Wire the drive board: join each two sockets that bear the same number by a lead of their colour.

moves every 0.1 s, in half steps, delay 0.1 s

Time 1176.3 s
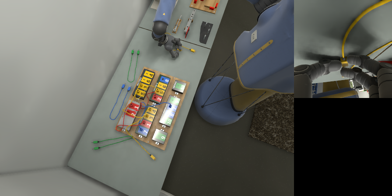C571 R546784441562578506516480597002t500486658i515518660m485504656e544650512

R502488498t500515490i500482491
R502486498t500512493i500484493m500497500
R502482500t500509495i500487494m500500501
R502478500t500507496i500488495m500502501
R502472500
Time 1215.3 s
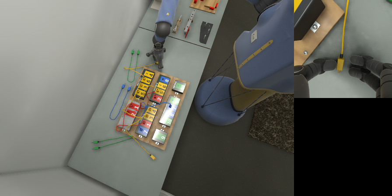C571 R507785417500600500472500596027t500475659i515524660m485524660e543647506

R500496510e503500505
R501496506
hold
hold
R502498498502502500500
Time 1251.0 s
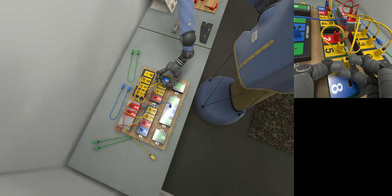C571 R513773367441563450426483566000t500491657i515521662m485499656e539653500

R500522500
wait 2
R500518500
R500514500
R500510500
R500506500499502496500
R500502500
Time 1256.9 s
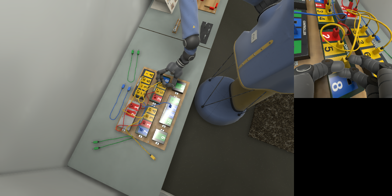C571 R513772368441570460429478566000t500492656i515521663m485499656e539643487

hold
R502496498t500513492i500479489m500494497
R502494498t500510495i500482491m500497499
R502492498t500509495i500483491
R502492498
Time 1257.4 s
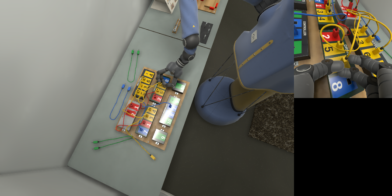C571 R513772368441570459428479566000t500491657i515520664m485499657e540642488

Rt500510494
Rt500512493i500482489m500495497
Rt500513491i500480488m500494496
Rt500510494i500483490m500496498
Rt500507496i500485492m500498499
R502496498
R502492498
R502484498t500508496e507488503
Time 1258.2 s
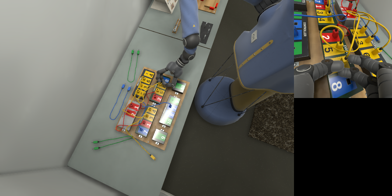C571 R513771368441570459428479567000t500491657i515520664m485499657e540642488

R502478498t500510494i500485491m500496498
R503474495t500508495i500490494m500497498
R505472495t500507496i500492496m500495498
R505474497m500494498
Rt500508495i500495498
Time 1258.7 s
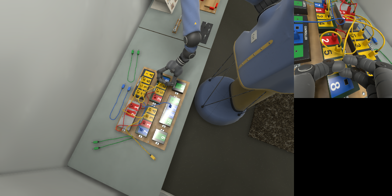C571 R513766368441570459429479567000t500494657i515508658m485501657e542637488

Ri500496498m500493497
Rt500509494i500496498
R502498498t500509494i500495498m500492497
Rt500502499i500501501m500502501
Rt500499500i500503502m500504502
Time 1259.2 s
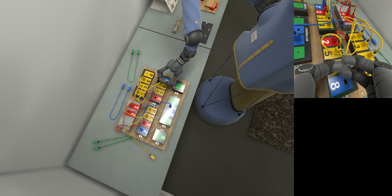C571 R513765368441570459428478567000t500494657i515506658m485501658e543636488

Rt500497501i500504502m500506502
Rt500498500
Ri500501500m500504501
hold
Rt500496500i500504500m500505500
Rt500487501i500511501m500513501
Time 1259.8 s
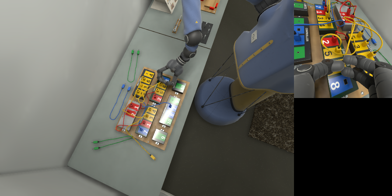C571 R513764368441570459428478566000t500492658i515509659m485507659e543636488

Rt500482502i500515501m500518501
Rt500485501
hold
Rt500497499
Rt500500499m500501500
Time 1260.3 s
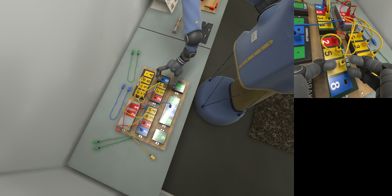C571 R513764368441570459428478566028t500474659i515524660m485524660e543636488

hold
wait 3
R498504498494494499500t500502499i500499499m500498499
R494512499487490498500t500504499i500497499m500496499
R491516504484488499500t500502499i500499499m500498499
R490516502484488499500t500504499i500497499m500497499
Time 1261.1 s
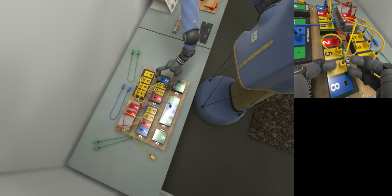C571 R512766367443569455426482565026t500475658i515524660m485524660e542641495

R492516500484486499500t500499501i500500501m500501500
R494514499484488499500
R496514499488492500500i500501501m500501501
R498512498
R502512498
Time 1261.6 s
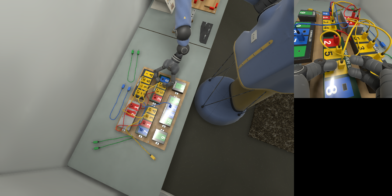C571 R510770367449563441420490559025t500476658i515523660m485523660e542658513

R502508498
hold
hold
hold
Rt500506500i500495500m500495500
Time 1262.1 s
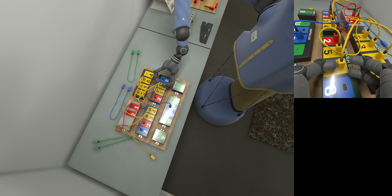C571 R510772368449562441420491559025t500475659i515523660m485523660e542661515

R504496497
Ri500495500m500495500
Rt500498500i500495500m500495500
R502498498i500495500m500495500
Ri500495500m500495500
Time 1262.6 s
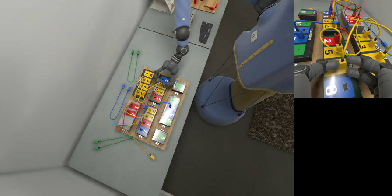C571 R510772367449562441420491559015t500480659i515518660m485518660e542661515

Rt500499500i500495500m500495500
Ri500495500m500495500
Ri500495500m500495500
Ri500499500m500495500
Rt500503499i500499499m500500499
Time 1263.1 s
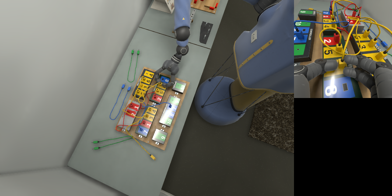C571 R510772367449562441420491559011t500477659i515511661m485511660e542661515

Rt500506498i500497498m500499498
Rt500509496i500494496m500497497
hold
Rt500504498i500496497m500499499
Rt500505498i500494497m500499500
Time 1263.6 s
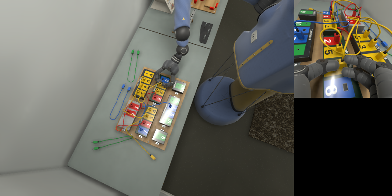C571 R510772367449562441420491559006t500481658i515512661m485507658e542661515

hold
Ri500493497
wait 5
Rt500508496i500491495m500498499
Rt500512494i500488493m500495497
Rt500514492i500486492m500493496
Rt500515491i500484491m500493496
Rt500517490i500482490m500494497
Ri500482489
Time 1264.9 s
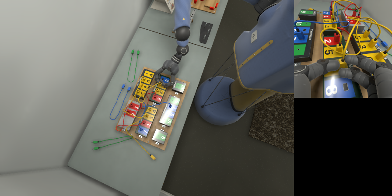C571 R510772367449562440420491559002t500482658i515513661m485500654e542661515

Rt500518489i500479488m500496499
R500496498t500518489
R500494498
R500494498
Rt500520488i500478488m500496498
hold
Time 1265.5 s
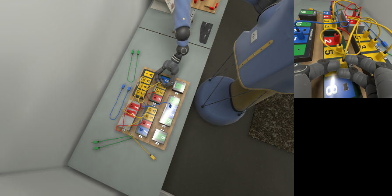C571 R510772367449562441420491559000t500483659i515513662m485497654e542661515

hold
R500494498
hold
R502494498
R502494500
R500494500t500520487i500476487m500495498
R498496498
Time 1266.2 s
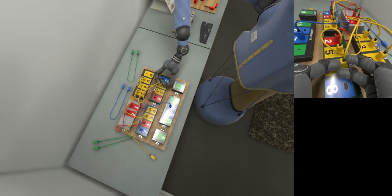C571 R511772367449562441420491559000t500484660i515514664m485497655e542660515

R497496496
R499496494
R501496496
Re500500502
Ri500476485m500494496
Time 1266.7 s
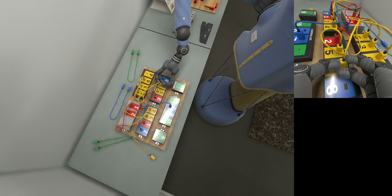C571 R511771367449562441420491559000t500484660i515513664m485496656e542660515

R500496498
hold
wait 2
R500498500
R502498502
R502496502
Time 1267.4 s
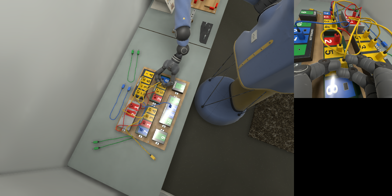C571 R511771367449562440420491559000t500484660i515513664m485496655e542660515

hold
hold
hold
R502494502
hold
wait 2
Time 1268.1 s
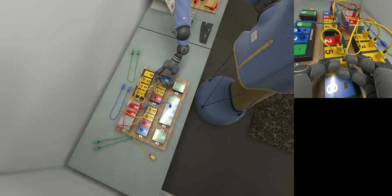C571 R511771368449562440420491559000t500484660i515513664m485496655e542660515

hold
R504494497
hold
hold
R504494499
hold
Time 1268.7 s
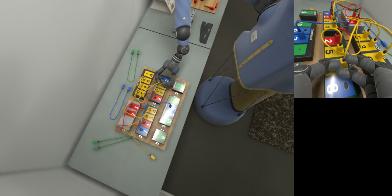C571 R511771368449562441420491559000t500484660i515513665m485496656e542660515

hold
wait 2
R504494499
hold
hold
R504494497
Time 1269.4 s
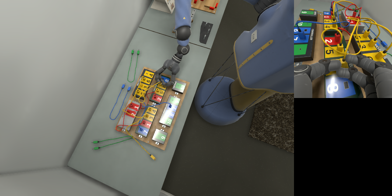C571 R511771368449562441420491559000t500485660i515514665m485496656e542660515

R502494498
hold
R500496500
hold
hold
R500498500
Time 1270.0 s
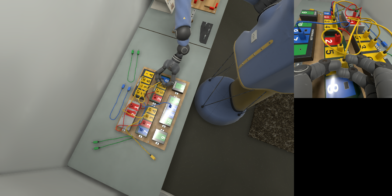C571 R511771368449562440420491559000t500485660i515514665m485496656e542660515

R500502500
R500504502
R500508502
R500510500
R500512500
hold
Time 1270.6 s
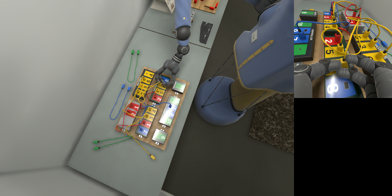C571 R511771368449562440420491559000t500485660i515514665m485496656e542661515

hold
hold
R500504500
R500500500
R500498500e502494502
R500496500
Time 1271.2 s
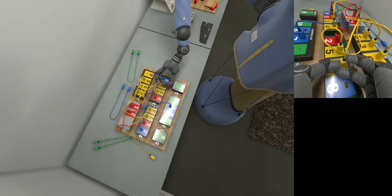C571 R511772368449562440420491559000t500485659i515514665m485496656e542661515

hold
hold
Rt500517489i500478486m500497498
Rt500506494i500491491m500510502
Rt500494499i500506495m500524504
Rt500489499i500512496
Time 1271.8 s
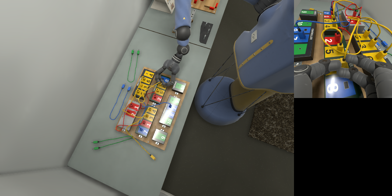C571 R511772368449562440420491559000t500485659i515514664m485499656e542660515

R502496500t500487500i500512496m500521503
Rt500492500i500509499
Rt500497500i500503500
hold
Rt500501500
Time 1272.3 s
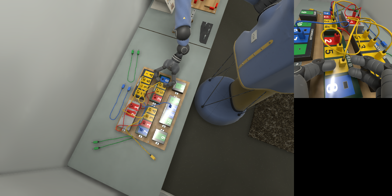C571 R511771368449562441420491559029t500473658i515526660m485524660e542660515

Rm500501500
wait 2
R508486511
R515470522
R515440523
R511416514e535436523
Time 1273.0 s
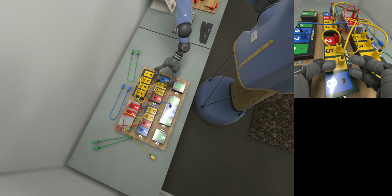C571 R513768371449562440420491559029t500474658i515525660m485525660e544658518

R507400505e540418514
R504394499e543416512
R502390498e546420513
R502392498e546426515
R504402499e544436514
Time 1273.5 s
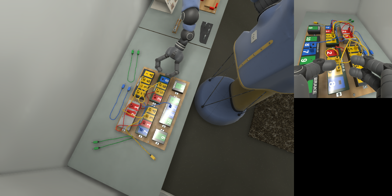C571 R513742373449562440420491559029t500474658i515525660m485525660e554638521

R504420497e535452511
R502454498e520476510
R499482496e507494507
hold
hold
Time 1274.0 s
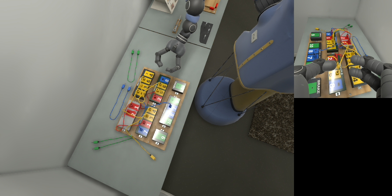C571 R513728373449562441420491559029t500474658i515525660m485525660e561627523

R504496497
R504492497
R504486497e500496508
R504480497e498488509
R502472498e497480507
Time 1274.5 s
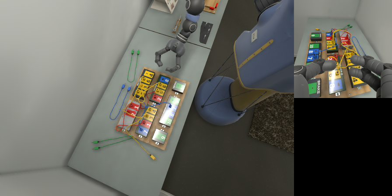C571 R513727373449562441420491559029t500474658i515525660m485525660e562626523

R502466498e499472506
R502456498e502466508
R504450497e504462507
R504448497e504462509
R502452498e502464508
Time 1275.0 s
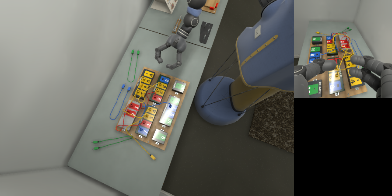C571 R513716373449562441420491559029t500474658i515525660m485525660e562616523

R502458498e500466508
R502458498e500466508
R502460498e499468506
R502462498e499468506
R504458497e500466508
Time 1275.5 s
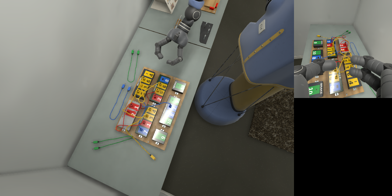C571 R513706373449562441420491559029t500474658i515525660m485525660e562606523

R504458497e500466508
R504460497e500468508
R502460498e500468508
R502458498e500466508
R502458498e500466508
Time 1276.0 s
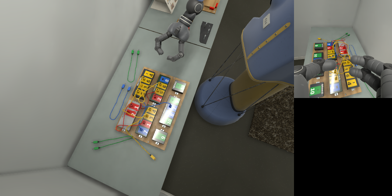C571 R513695373449562441420491559029t500474658i515525660m485525660e562595523

R504458497e500466508
R504458497e500466508
R504456497e500466508
R502458498e500466508
R502456498e500464508
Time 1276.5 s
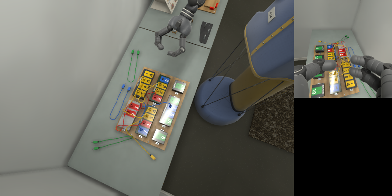C571 R513685373449562441420491559029t500474658i515525660m485525660e562585523

R504458497e499466506
R503458495e499466506
R503458495e499466506
R502460498e500468508
R502460498e500468508
